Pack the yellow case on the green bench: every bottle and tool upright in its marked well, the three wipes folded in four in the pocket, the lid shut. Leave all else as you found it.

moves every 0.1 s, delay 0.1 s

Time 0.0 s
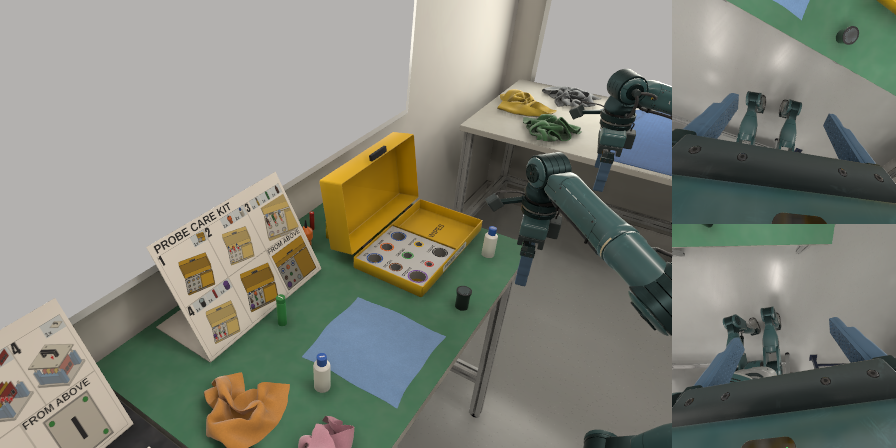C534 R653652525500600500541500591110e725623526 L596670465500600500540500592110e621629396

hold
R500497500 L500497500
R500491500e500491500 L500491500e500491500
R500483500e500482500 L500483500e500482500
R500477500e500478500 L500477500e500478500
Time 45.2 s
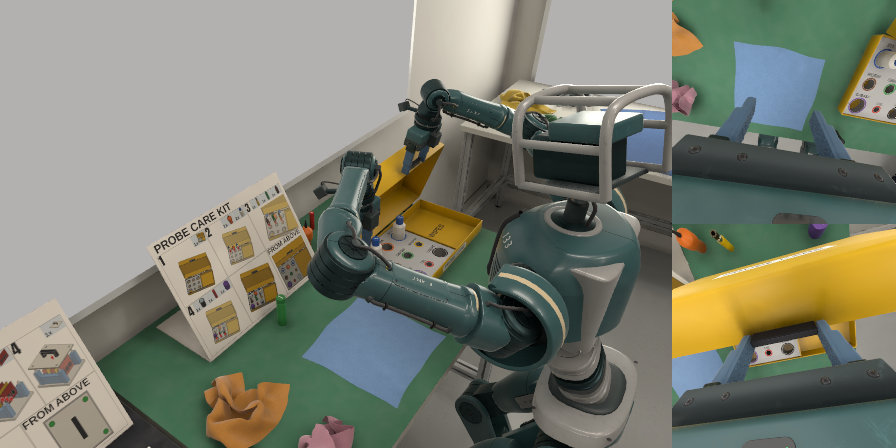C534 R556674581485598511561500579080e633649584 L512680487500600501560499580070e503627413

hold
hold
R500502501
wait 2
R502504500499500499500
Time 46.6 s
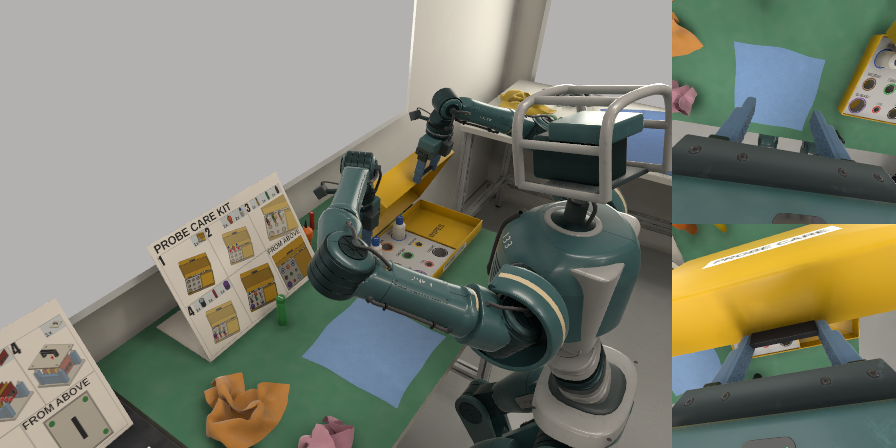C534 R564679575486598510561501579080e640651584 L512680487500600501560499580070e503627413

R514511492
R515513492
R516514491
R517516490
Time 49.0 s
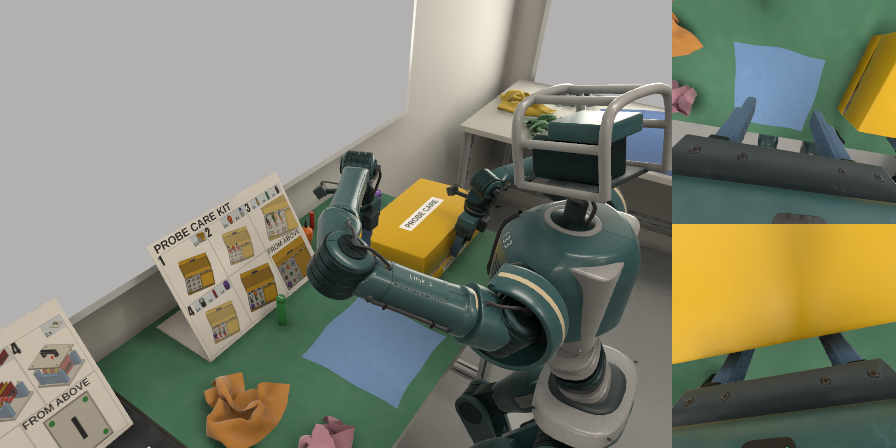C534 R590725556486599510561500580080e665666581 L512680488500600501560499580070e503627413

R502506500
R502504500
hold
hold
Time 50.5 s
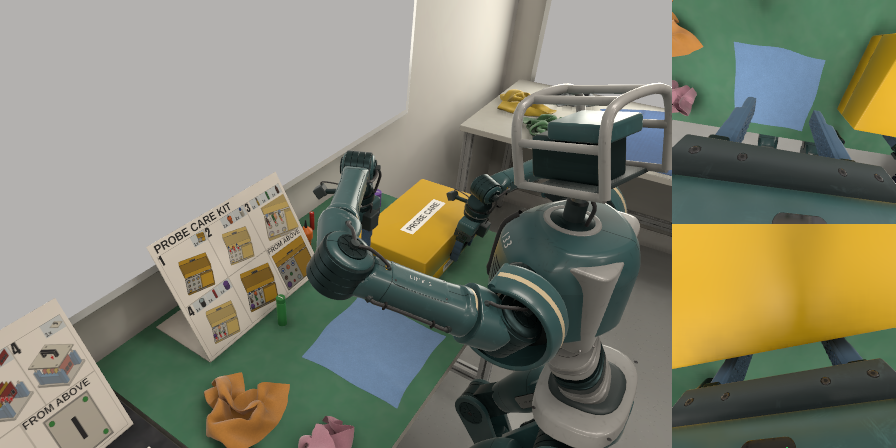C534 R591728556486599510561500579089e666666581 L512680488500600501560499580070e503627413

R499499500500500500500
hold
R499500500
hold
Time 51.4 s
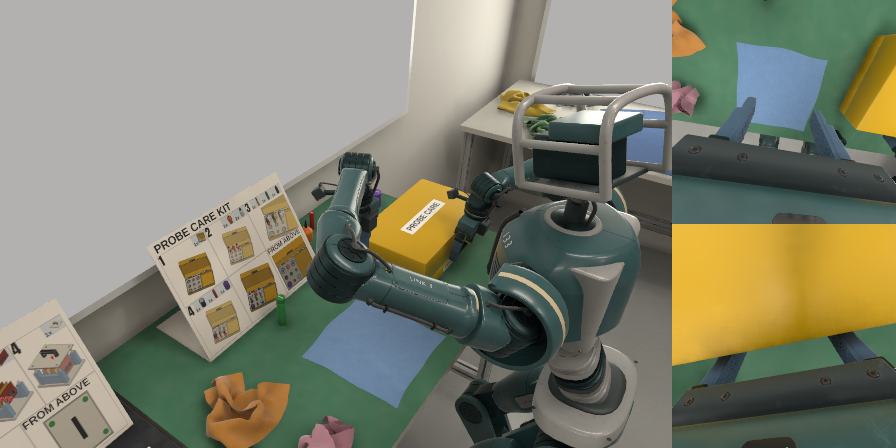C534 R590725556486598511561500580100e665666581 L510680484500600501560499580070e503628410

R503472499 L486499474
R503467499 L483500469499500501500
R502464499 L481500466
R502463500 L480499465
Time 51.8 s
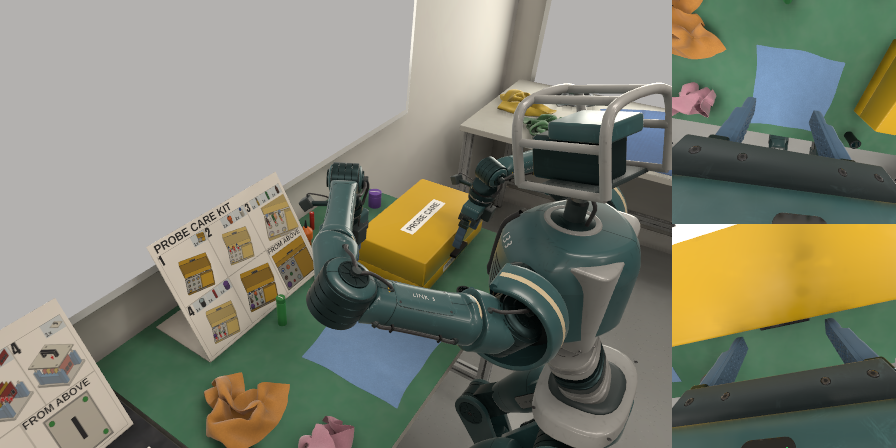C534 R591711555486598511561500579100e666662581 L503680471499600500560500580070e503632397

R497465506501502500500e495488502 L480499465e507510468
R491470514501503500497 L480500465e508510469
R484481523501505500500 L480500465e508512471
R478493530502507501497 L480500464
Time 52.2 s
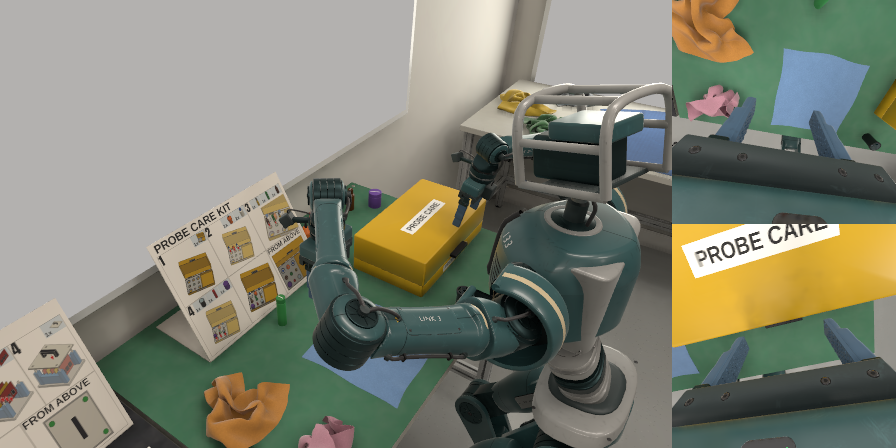C534 R587698561486598512564500577097e663658582 L494680456500600500560500580070e506637383

R477500532502507502500 L480499465
R477501533502507502497 L481499465
R476501533503507502500 L481499465
R476501532503507502497 L480499465
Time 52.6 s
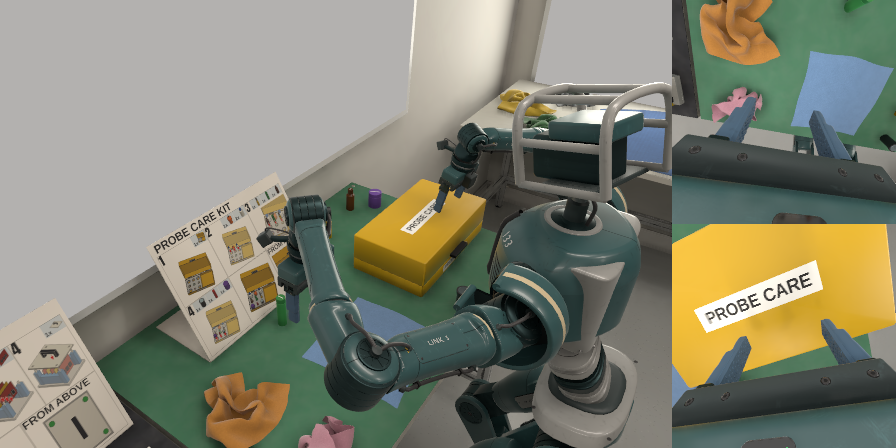C534 R577698575486598517572499569091e657658583 L486680440500600501560500580070e510644372

R477502532502507502500 L480500465
R477502532502507502497 L482500467499499500500
R477501532503507502500 L485500472
R476501533503507502500 L488499478
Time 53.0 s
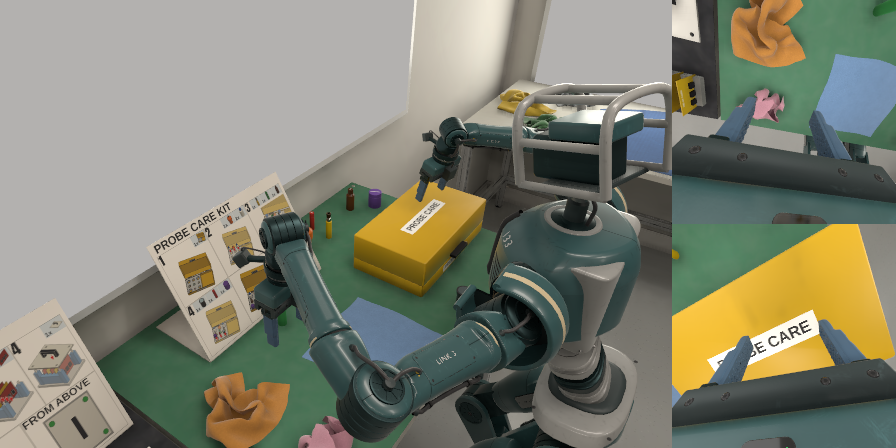C534 R567699589485597521579499561085e649659585 L478680426500600500559500580070e514649366

R476501533503507502500 L492499485
R477501532502507502497 L495500491
R477501532502507502500e478497500 Le501501499
R477501532503507502497
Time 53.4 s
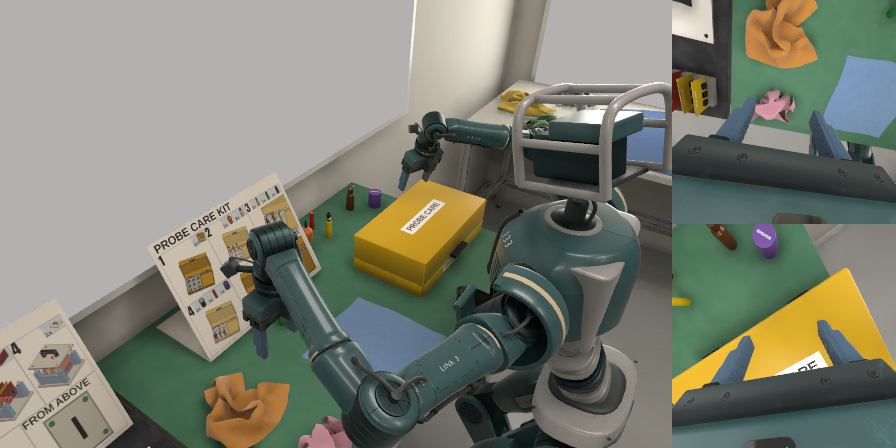C534 R557700604486596525585499552082e639659585 L475680421500600500559500580070e515650364

R477501532503507502500
R476503532503507502497 L500500500
R477506530503507502500
R479509527502506502500
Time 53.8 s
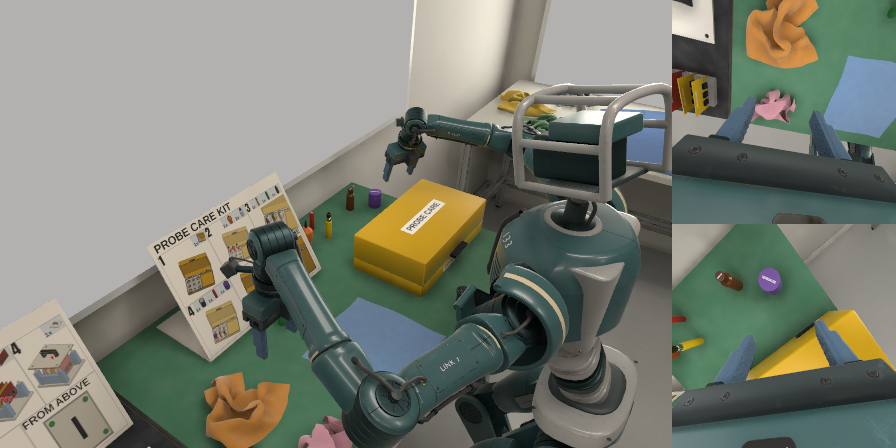C534 R548701618487595530591499542076e627659584 L475680422500600500559500580070e515650364

R483511522
R486512516501501501500
R488513513
R489514512
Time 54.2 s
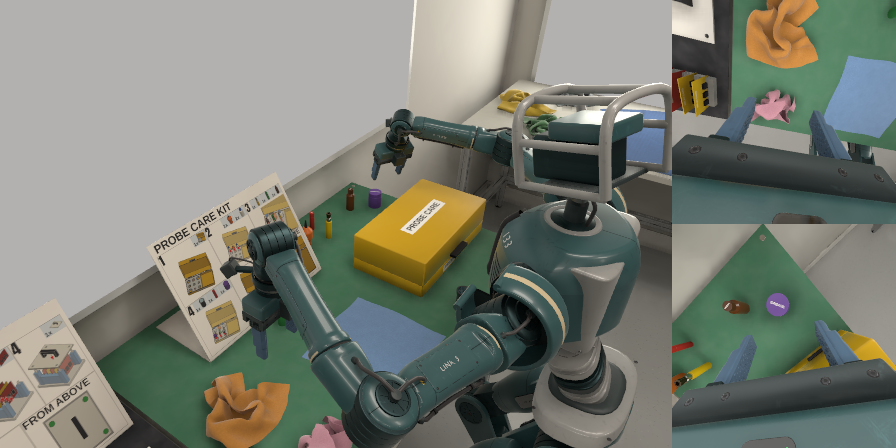C534 R541707626487594531592500539076e618661582 L475680422500600500559500581070e515650364

R489515511
R490516510
R490516509
R491515509
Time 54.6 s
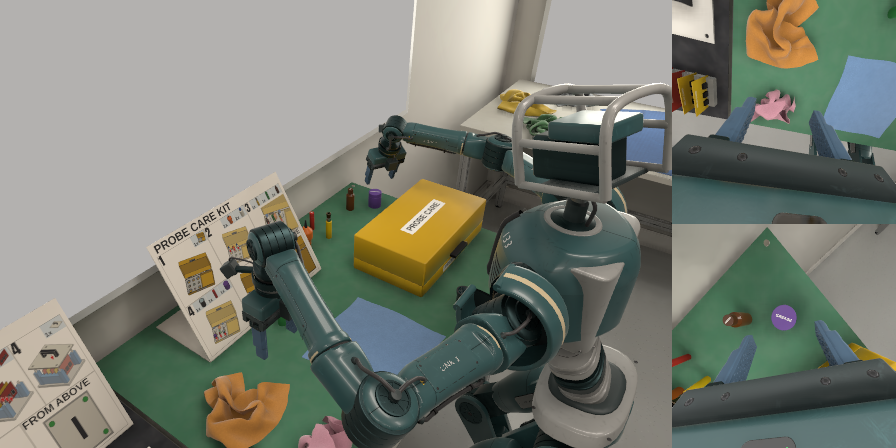C534 R537714630487594531592500539076e611663579 L475680422500600500559500581070e515650364

R492512508
R494509506
R495506504
R497504503
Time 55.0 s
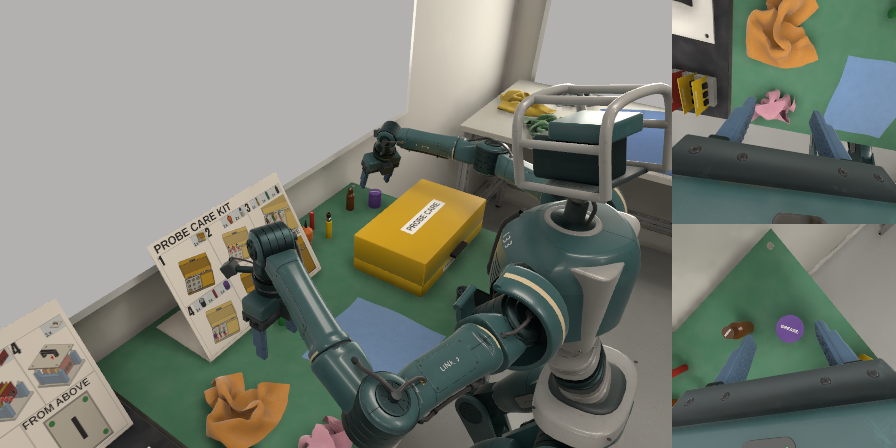C534 R534719633487594531592500539076e605665576 L475680422500600500559500581070e515650364

R499502501
hold
hold
hold
R501502501
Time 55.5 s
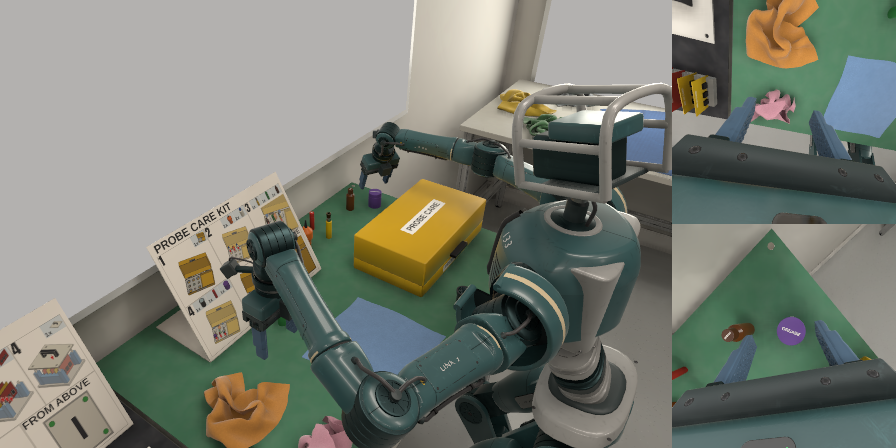C534 R534719633487594531592500539076e605665576 L475680422500600500559500581070e515650364

R502505501
R502507500
R503508500
R503511501500499501497
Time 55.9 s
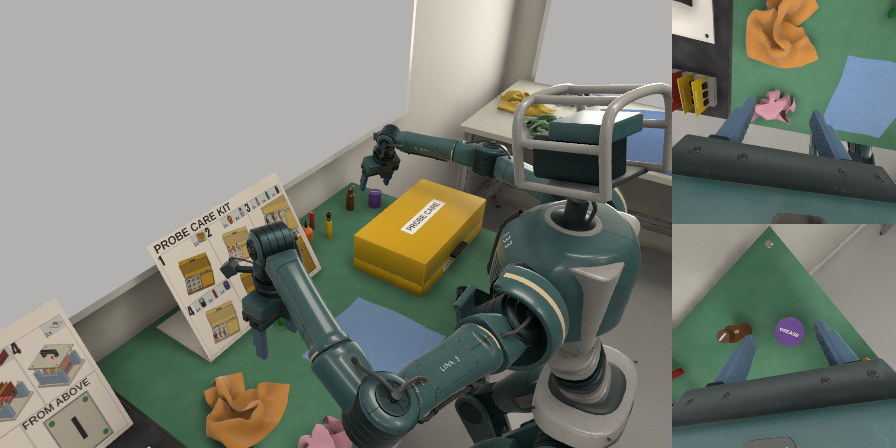C534 R535722633487594531592500539076e606667577 L475680422500600500559500581070e515650364

R502513501
R502513500500500500500
R501512500
R500512500
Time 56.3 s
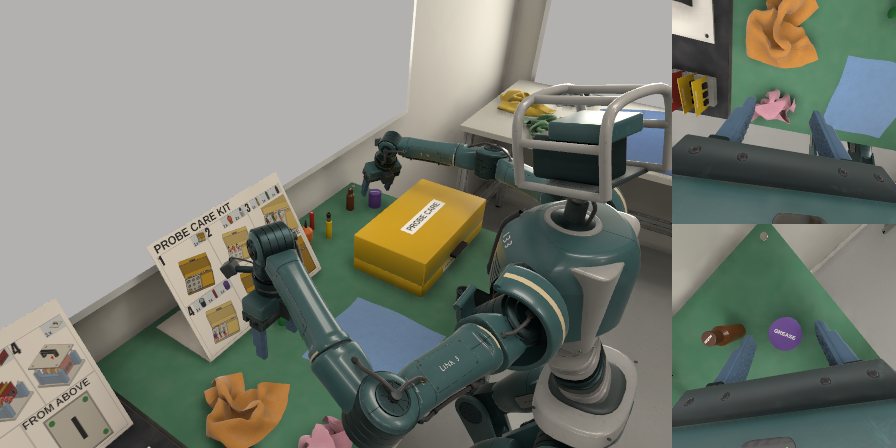C534 R536728634486594532592500540076e607669577 L475680422500600500559500581070e515650364

R500510500
R500508500500500500497
R499505500
R499503500500500500497
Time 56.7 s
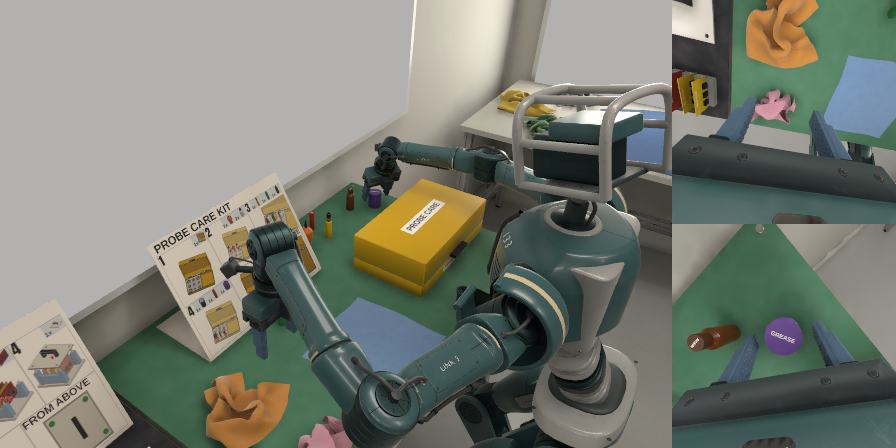C534 R536731634486594532592500540070e606671576 L475680422500600500559500581070e515650364

hold
R500500500500500500497
R500500500
R500500500500500500497
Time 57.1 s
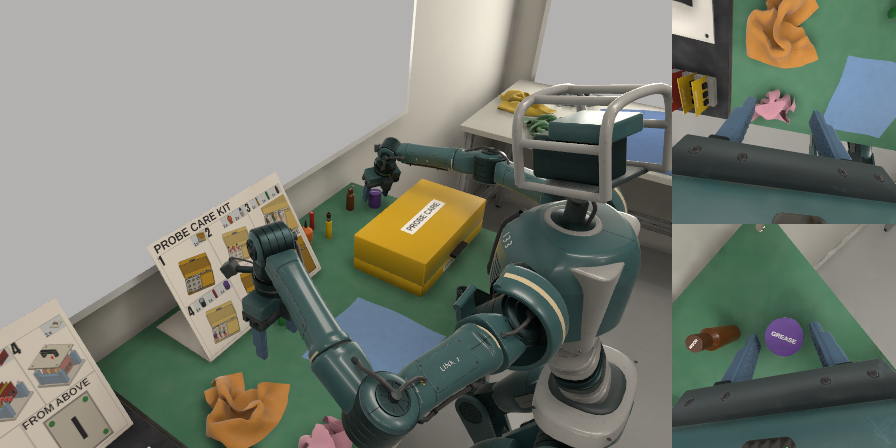C534 R536732634486594531592500540064e606671576 L475680422500600500559500581070e515650364

hold
R500500500500500500497
hold
R500500500500500500497
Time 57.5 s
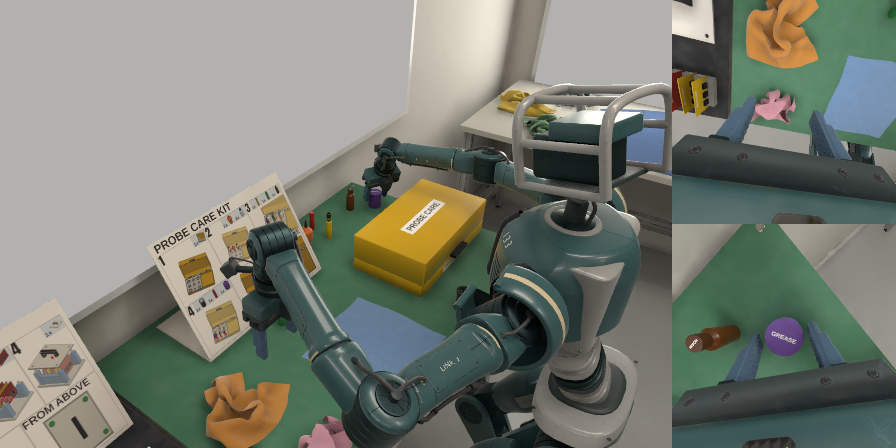C534 R536732634486594532592500540058e606671576 L475680422500600500559500581070e515650364

hold
R500500500500500500497
hold
R500500500500500500497
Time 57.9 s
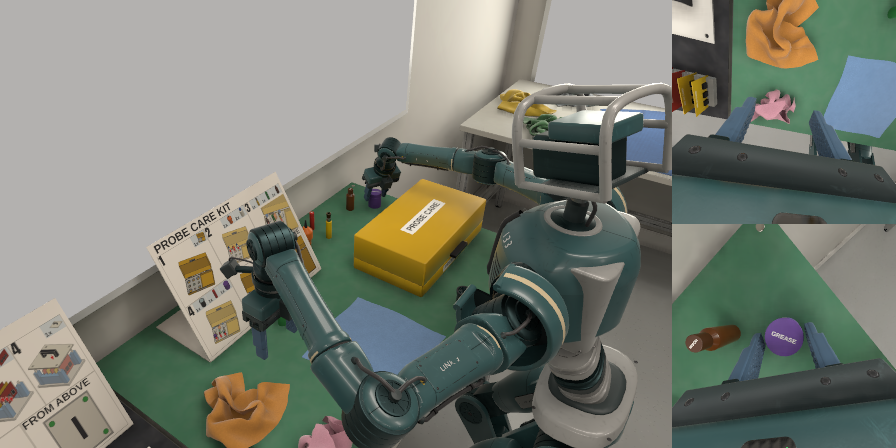C534 R536732634486594532592500540052e606671576 L475680422500600500559500581070e515650364

hold
R500500500500500500497
hold
R500500500500500500497
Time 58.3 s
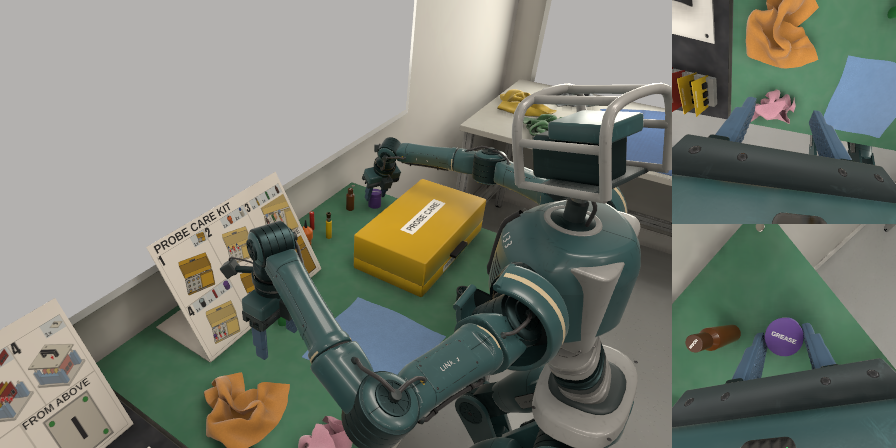C534 R536732634486594532592500540046e606671576 L475680422500600500559500581070e515650364

hold
R500500500500500500497
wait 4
R500498500
R501494500
R501488499
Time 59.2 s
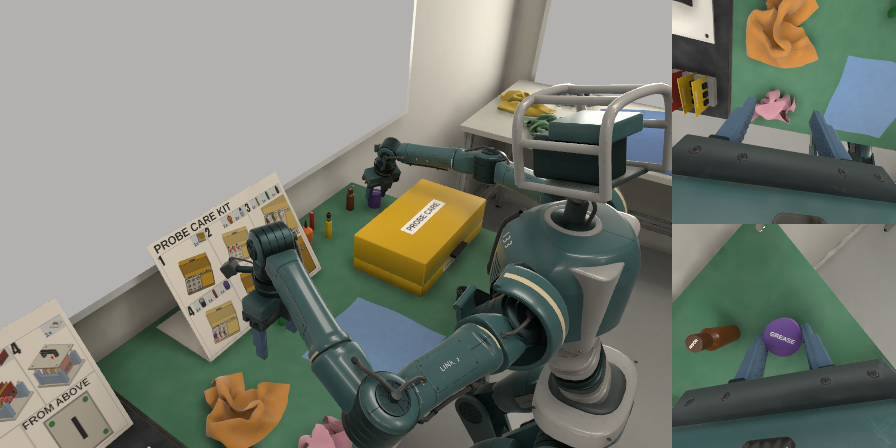C534 R536731634487594531592500540042e606670576 L475680422500600500559500581070e515650364

R501483499
R502477499
R503473499
R503471498
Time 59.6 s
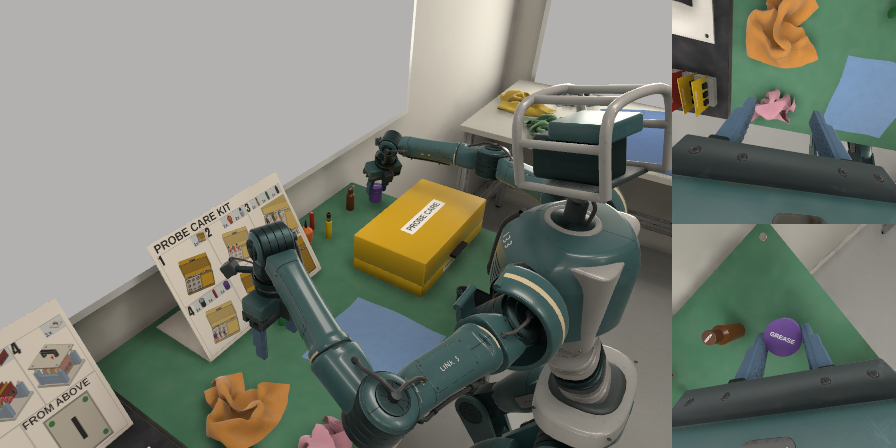C534 R537723633486594532592500540042e609666578 L475680422500600500559500581070e515650364

R502470498
R502469498
R501471495
R499473489500499500500
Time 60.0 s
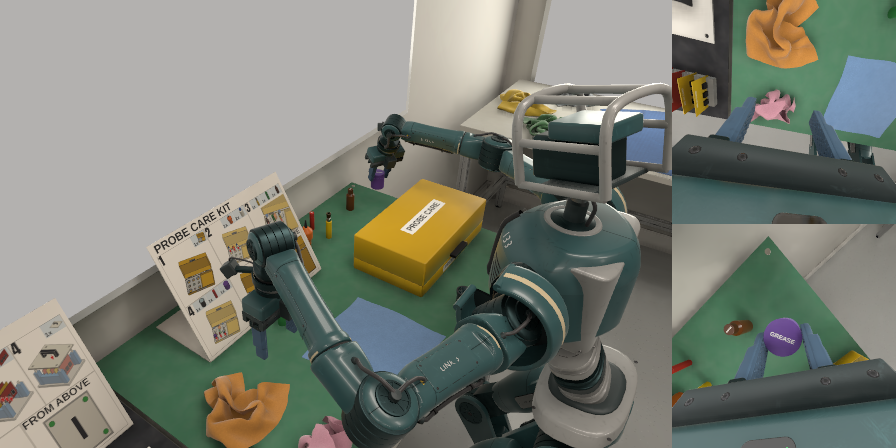C534 R537709632486594531592500540042e611660579 L475680422500600500559500581070e515650364

R495475482500498500500
R491482474500496500500
R488490468500493500500
R486496465500492500500
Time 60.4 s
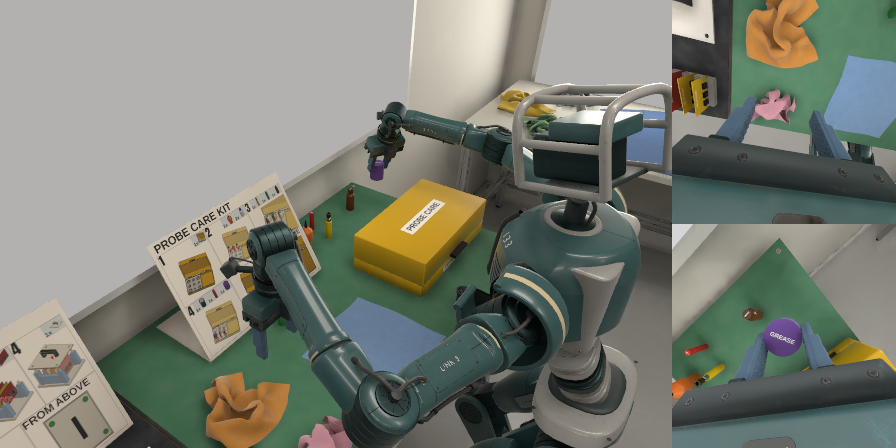C534 R534700623484594531590500545042e612657580 L475680421500600500559500581070e515650364

R485499463500493500500
R485500462500493499500
R485501463500493499500
R485500464500493500500
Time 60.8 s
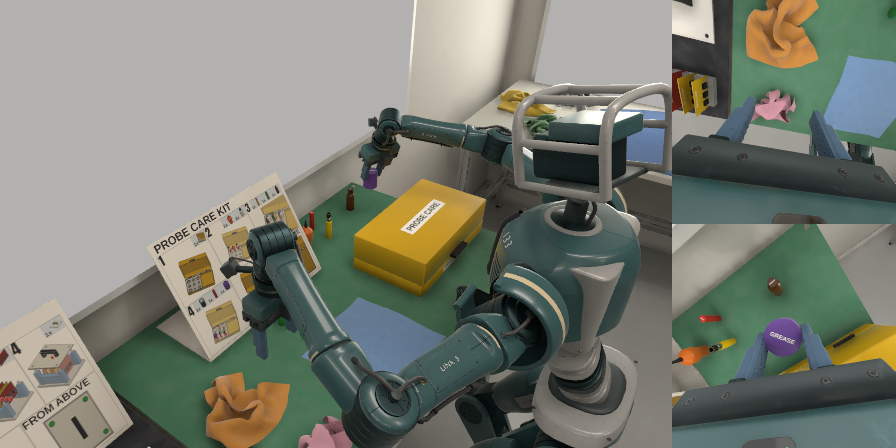C534 R527699607481594529584500554042e610657579 L475680422500600500559500581070e515650364

R485500463500493500500
R485500463499493500500
R485501463499493500500
R485501463500493500500
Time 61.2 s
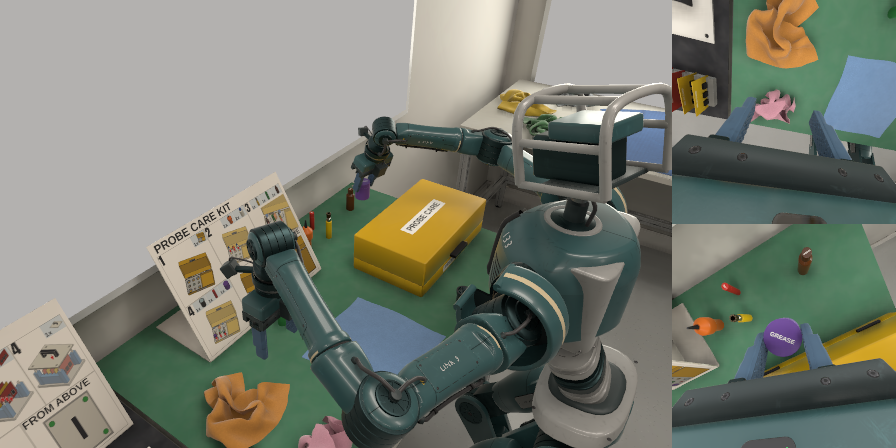C534 R520699591478594527578500563042e606657577 L475680422500600500559500581070e515650364

R485500463500493500500
R485499464500493500500
R485500463500493500500
R485500463500493500500
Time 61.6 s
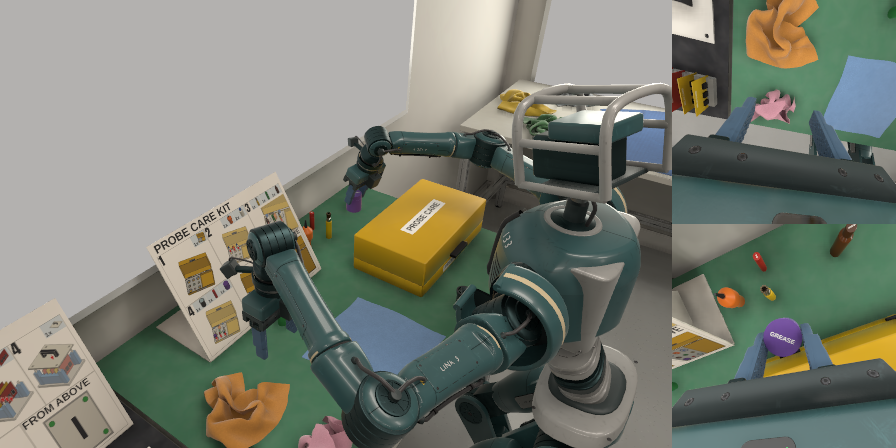C534 R513699575475594524570500571042e599657573 L475680422500600500559500581070e515650364

R486500466500493500500
R492500480
hold
R500499500
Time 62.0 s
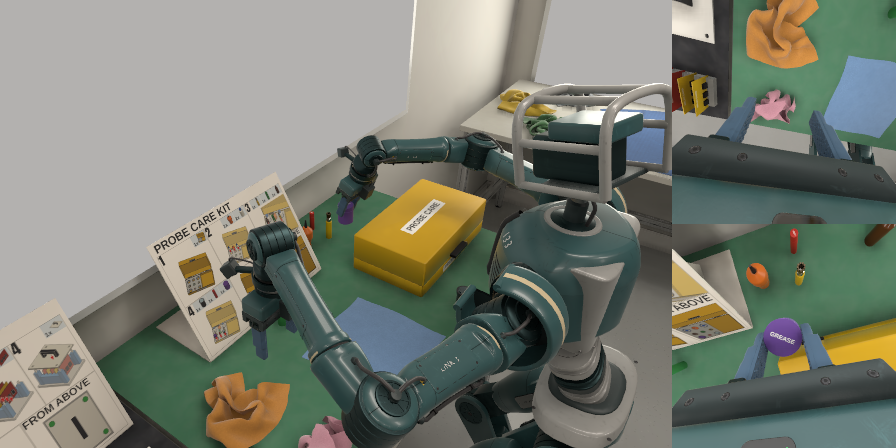C534 R509699563474594523565500576042e595657570 L475680421500600500559500581070e515650364

hold
hold
hold
R493501485500497500500
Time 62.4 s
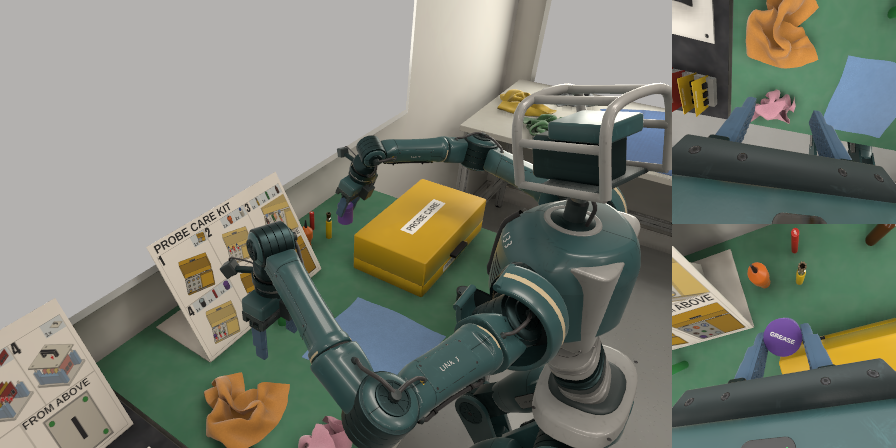C534 R509699563474594522565500576042e595657570 L475680422500600500559500581070e515650364

R486501470500494500500
R482501463500492500500
R482501464500491500500
R481501465500491500500
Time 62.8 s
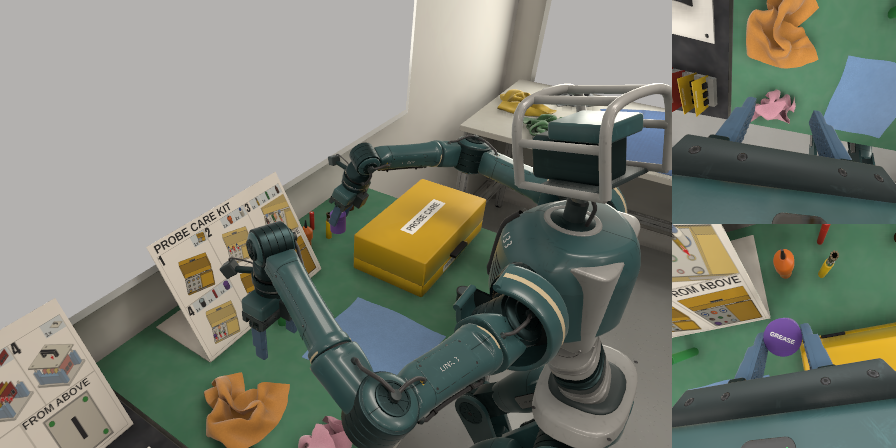C534 R501700549471594519556500583042e587656563 L475680422500600500559500581070e515650364

R480501465501491500500
R480501465501491500500
R480502466500491501500
R480502466500491501500
